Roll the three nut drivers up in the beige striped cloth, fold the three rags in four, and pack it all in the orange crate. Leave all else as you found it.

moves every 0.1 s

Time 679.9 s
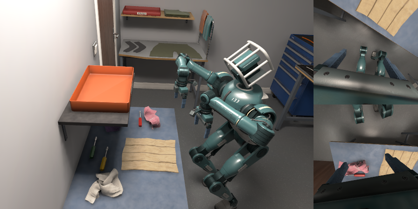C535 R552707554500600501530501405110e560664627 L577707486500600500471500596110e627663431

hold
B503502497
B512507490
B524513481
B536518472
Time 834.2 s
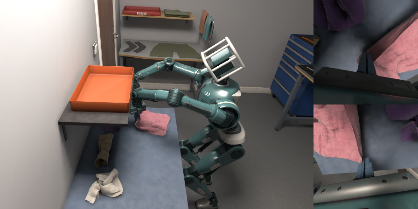C535 R483747595518597483402518496002e537681644 L484745549500600500585500553002e537665500

R481514500 L480514499499497500500
R482513500 L482513500500497500500
R489508500 L489508500
hold
R500499500
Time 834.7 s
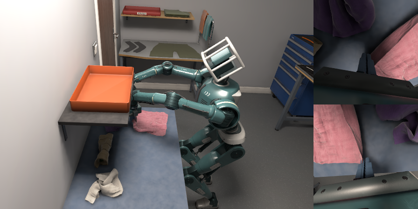C535 R478752595518597483402517496002e534686637 L478749549500600500583500555002e535673505

hold
hold
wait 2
R497502499 L497504499500498500500
R495505499 L494509498500497500500
R494506499 L493512497500496500500
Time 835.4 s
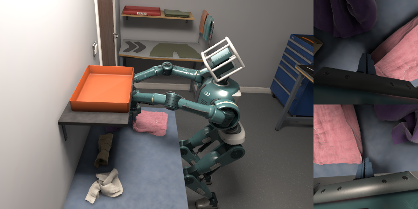C535 R476753595518597483402517496002e534687636 L476751548500600501582499557002e535675506

R494506499 L492511497500496500500
R495506498 L492510497500496500500
R495505498 L493509498499497501500
R497503499 L496506498499498501500
L499502500500499500500
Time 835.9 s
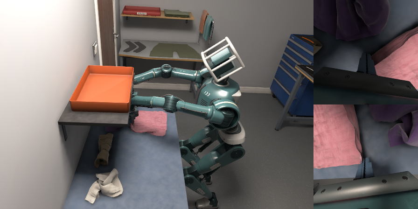C535 R474756595518597483402518496002e533689631 L473756547500600500578500562002e534680508

R500500500
hold
hold
hold
hold
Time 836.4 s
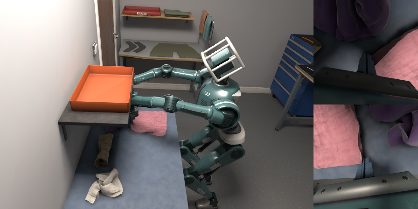C535 R474756595518597483402517496002e533689631 L473756547500600500578500563002e534681508

L500500500500500500523
hold
hold
hold
hold
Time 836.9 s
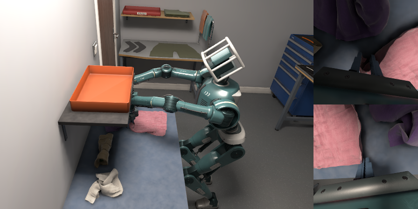C535 R474756595518597483402517496002e533689631 L473756547500600500578500563025e534681508

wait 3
L500498500
L500496500
L500495500
L500495500
L500495499
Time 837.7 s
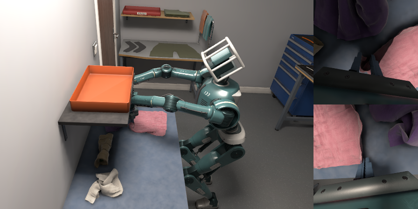C535 R474756595518597483402517496002e533689631 L473754547500600500578500562025e534680508

L500496499
L500496500500502500500
L500496500500505500500
L500495499500510500500
L501496499500516500503
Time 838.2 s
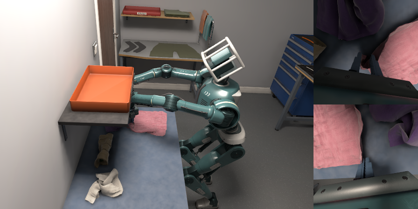C535 R474756595518597483402517496002e533689631 L473752547500600500583500556025e534678507

L501496499500518500500
L500496499500518500500
L500496499499518499500
L501496499499518499500
L501496500500518500500
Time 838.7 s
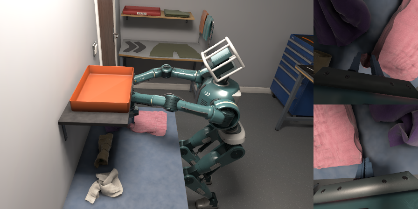C535 R474756595518597483402517496002e533689631 L473750546500600500597500524028e534678506

L501495499500518500500
L501496499500519500500
L501496499500519500500
L501496498500518500500
L501496498500518500500
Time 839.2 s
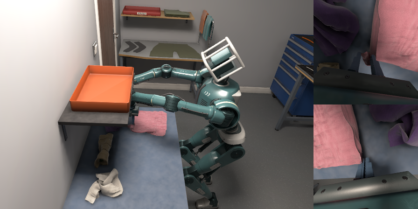C535 R474756595518597483402517496002e533689631 L474747546500600500599500488028e534676503

L501496498499518499500
L501496498499518499503
L502497498500518500503
L502497498500518500500
L502497498500518500500
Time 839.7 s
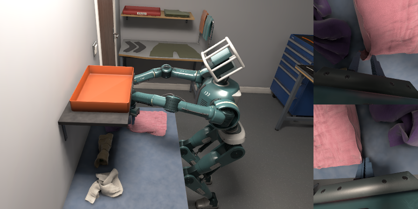C535 R474756595518597483402517496002e533689631 L475745544500600500589500454031e534675501

L502497498500518500500
L501497497500518500500
L502497497500518499500
L502497498500518499500
L502498498499518500500
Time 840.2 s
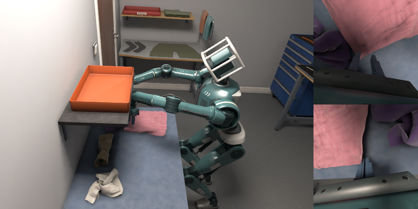C535 R474756595518597483402517496002e533689631 L476743543500600500567500426031e534675498

L502498497499518500500
L503498497500518500500
L503498497500518500500
L502498497500518500500
L502498496500518499500
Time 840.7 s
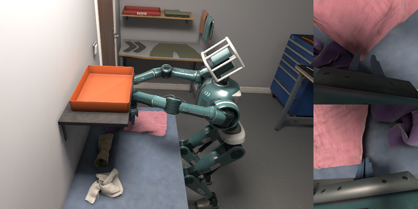C535 R474756595518597483402517496002e533689631 L477742542500600500537500407031e535674495

L503498496500518499500
L503499497500518500500
L502499497500518500503
L502499496499518500500
L503500497499518500500
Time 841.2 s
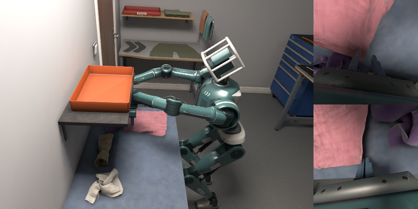C535 R474756595518597483402517496002e533689631 L478741540500600500507500400034e535674492

L503499497500518500500
L503499496500518499500
L502500496500518499500
L502500497500519500500
L503500497500518500500
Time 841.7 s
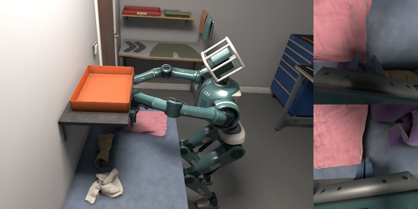C535 R474756595518597483402517496002e533689631 L480741538500600500468500405034e535674489

L503500497500518500500
L503500496500518500500
L503500496500518499500
L502500496499518499500
L502501497499517500500
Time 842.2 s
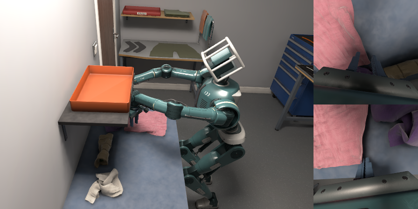C535 R474756595518597483402517496002e533689631 L481741536500600500437500422034e536675486

L502501498500510500500
hold
hold
L500500501500500500500
L499500501500501500500
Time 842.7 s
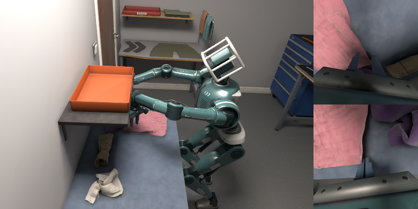C535 R474756595518597483402517496002e533689631 L482741535500600500430500429034e536675485

L496501503500507500500
L492502506501512500500
L491502507501514501500
L491502506501515501500
L491504506501515500500
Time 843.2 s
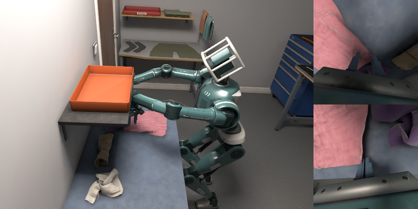C535 R474756595518597483402517496002e533689631 L478742538499600501417500445034e535678488

L491506506501515500497
L492506505500515501497
L493507505500515501500
L493507505501515500500
L494509505501515500500
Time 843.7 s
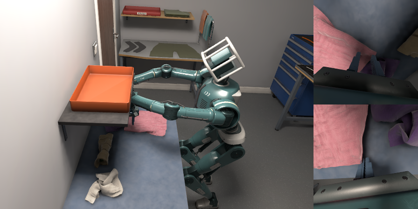C535 R474756595518597483402517496002e533689631 L473746541500600503403501474031e533682494

L495510504501515500500
L496510503501515501500
L497511502501513501500
L497511502500511500497
L498511502500506500500
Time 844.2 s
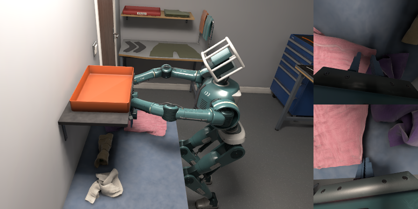C535 R474756595518597483402517496002e533689631 L471752543500600505400500498028e533687497

L498511501500502500500
L499511500
L500511500
L500506500
hold
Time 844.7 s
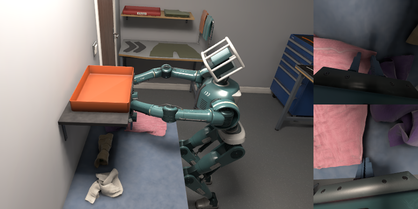C535 R474756595518597483402517496002e533689631 L471757543500600505400500499028e532690499

hold
L500501500
L500502500
L500503500
L500504500
L500504500
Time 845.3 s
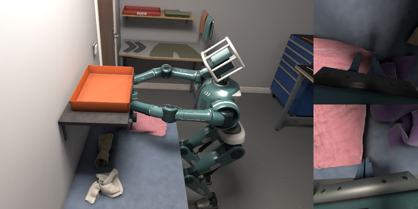C535 R474756595518597483402517496002e533689631 L471758543500600505400500499028e532691499

L500504500
L500504500
hold
L501504500
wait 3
L501504499500500500495
hold
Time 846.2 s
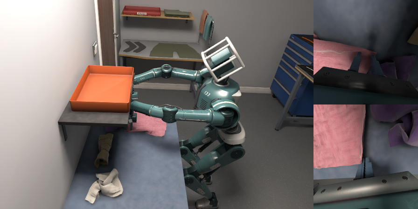C535 R474755595518597483402517496002e533689631 L471759543499600505400499499027e532691499

L500504499500500499500
L500503500
L500504500500500500497
hold
hold
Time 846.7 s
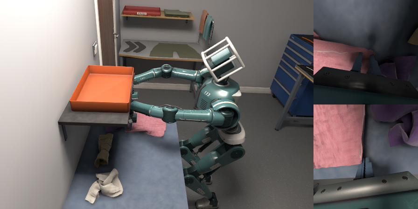C535 R474755595518597483402517496002e533689631 L471759543499600505400499499020e532691499

hold
L501504500500500499495
hold
hold
hold
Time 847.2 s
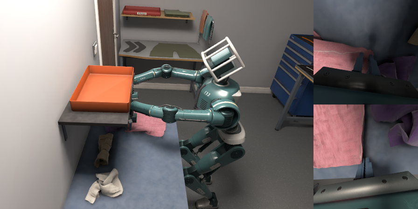C535 R474755595518597483402517496002e533689631 L471759543500600505400500499016e532692499

L501504500500500500495
hold
hold
hold
L501504499500500499494
L501504499500500499494
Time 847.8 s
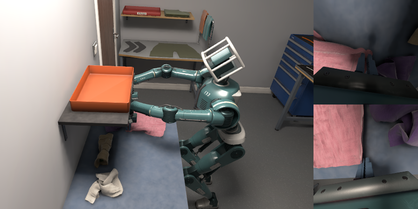C535 R474755595518597483402517496002e533689631 L471759543499600505400499498004e532691499

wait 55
L500503500
hold
L501503500
hold
hold
hold
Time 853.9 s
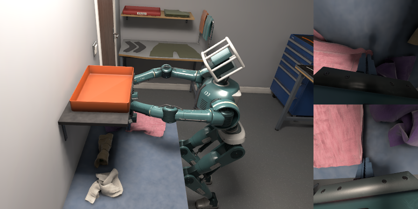C535 R474755595518597483402517496002e533689631 L471759543500600505400500498003e532692499

R500499500500500501500 L501499499
R501498500500500502500 L502495499
R501497500500500503500 L502493500501501500495
R501497500499500503500 L501491500
R501497500499501503500 L501491499501500500500
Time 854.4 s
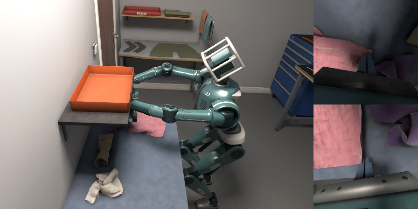C535 R474755595514598483401514496002e534688635 L471757543500600506400500499002e532690497

R501496501500501503500 L502490500
R505492500501501503500 L505487500501500500500
R508487500501501504500 L508485499501500501500
R509485500500500504500 L509483499501500502500
R509485500500500504500 L509483499501500502500
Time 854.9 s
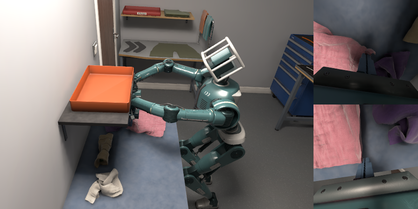C535 R477749595506598483400506498002e537682642 L475748543498600508400498499002e533685491

R510485500501501504500 L509484499501500502500
R510485500501501504500e510483513 L510484499501500502500
R513485500501501505500 L512484499500499503500
R517485499500501505500 L515485499500499503500
R518485499500500505500 L517485499500500503500
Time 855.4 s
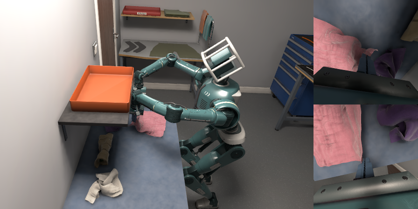C535 R484741594497599485400497500002e542674651 L481739542493599508400493498002e536677483

R518486500501500505500 L517485499500500504500
R518486500501501505500 L516485499500500504500
R517486500501501504500 L515487499500500503500
R510492500 L510492499
R503498500500500501500
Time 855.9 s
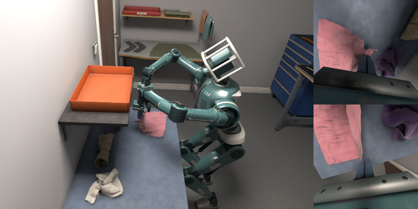C535 R492733594489598486401489500002e548668657 L489732541486599508401487498002e540672475

hold
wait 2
R500500500 L500500500
hold
hold
R508498500500501502500 L507498500500500502500
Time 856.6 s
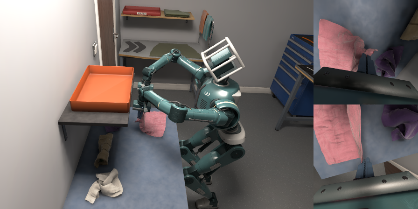C535 R493734594488598486401488501002e548668658 L490732541487599508401487498002e540672475

R519496500500503504500 L517496500499502505500
R526494500499504506500 L524494500499503507500
R529495499499504506500 L525494500500503507500e511487486
R526498499499504505500 L523498499500502506500
R522503500499504504500e511495509 L521503499499502505500
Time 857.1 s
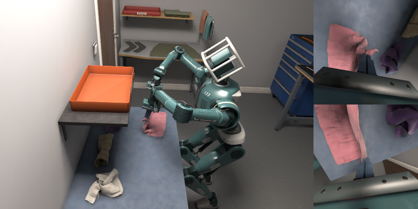C535 R505731594477596486403478507002e556665665 L501730541476597508403475502002e545666468

R520507500499503503500 L519507500499502504500
R520508500500502503500 L519508500499502503500
R519508499500502503500 L518508500499502503500
R519508500499503503500 L518507500499502504500
R518510500499502503500 L517509500500501504500
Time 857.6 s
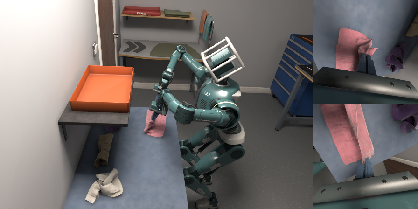C535 R517736593470594486405472513002e560665669 L512735541468594508406467507002e546665466

R515512500500501502500 L515512500500500503500
R513515500500501502500 L514515499500500502500
R513516500500500502500 L513516500500500502500
R514515500500500502500 L513515500500500503500
R514515500500501502500e498503499 L513515500500500503500e497502504
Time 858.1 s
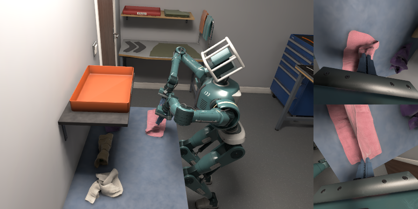C535 R525744593466593486406468514002e560668670 L520743540463592508408462506002e546667465

R512515500 L512515500500500503500
R510516500500500501500 L511515500
R509517500500500501500 L510516500500500501500
R510516500500500501500 L509516500500500501500
R510516500 L509516500500500502500
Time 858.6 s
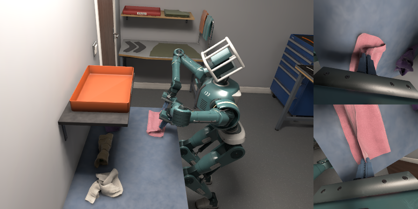C535 R531753593464592486407466515002e557672670 L525751540459591508409459506002e543671467

R509517500500500501500 L509516501
R506512501 L506512500500500501500
R503505501 L503505500
hold
hold
R500500500500500500522 L500500500500500500522
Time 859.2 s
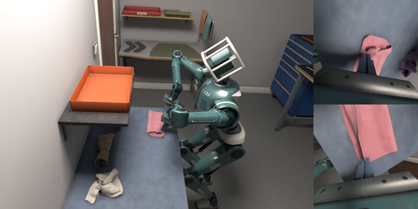C535 R533757593463592486407465515002e556676670 L528755541458591508410458506002e542674469

hold
hold
hold
hold
hold
hold
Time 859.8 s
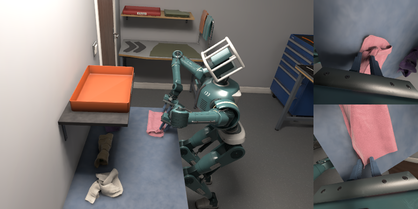C535 R533757593463592486407465515024e556676670 L528755541458590508410458506024e542674469

R501489500 L502490497
R502479501501500499500 L503479494499500499503e509483492
R502476501501499495503 L502477489499500494500e514481485
R499477500500499490500 L501481485500501489500
R496477499500499488500 L498484482501501486500
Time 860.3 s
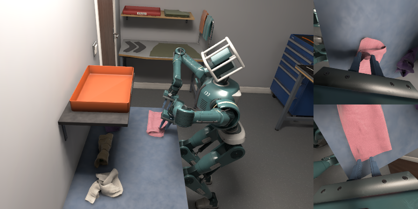C535 R534749594468594487406470514024e560669671 L529748537464593507407463507027e547668462

R493478498500498488505 L495486480500501486500
R491479498500498488500 L494489479500501486500
R489481498500498488506 L493492478500501486503
R487482497500498488500 L493494477500501486500
R487484497500499488500 L493495479500501487500
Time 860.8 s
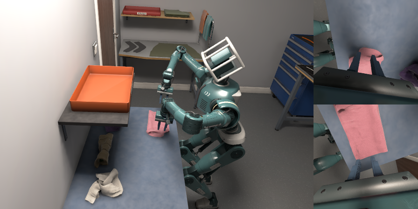C535 R528736593494599486401495510030e559666669 L525741524493599508401492509030e555669451

R492490498500499492500 L496497487500501492500
L499499496
hold
hold
R500501503501492501500 L501501507499499500500
